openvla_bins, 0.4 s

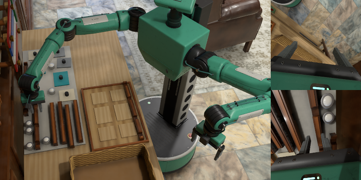R -514 105 1693, -4 67 74, -97 15 -19, 32. L 286 239 1341, -5 67 74, 69 55 -46, 110. Base. Camera 2195, 5 -67 -74

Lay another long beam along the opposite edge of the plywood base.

122 131 130 128 128 128 75 128 128 128 128 128 128 255 128 128 128
